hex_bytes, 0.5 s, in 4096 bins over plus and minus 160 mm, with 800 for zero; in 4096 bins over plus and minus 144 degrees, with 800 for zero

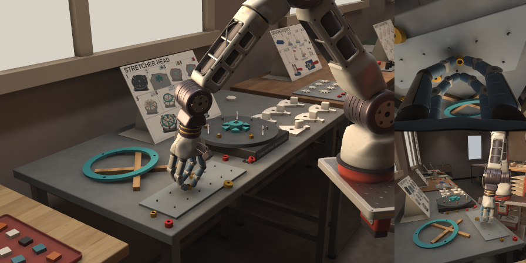R -44 549 1120, -12 98 13, -76 0 -65, 10, tips 18 -14 146, 18 13 146, -18 5 145, -18 -6 145. Base. Camera 584, -1 34 94, 100 2 0

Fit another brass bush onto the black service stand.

7DE7FD73A800800800FFF800800800800800800800800800800800800800800800
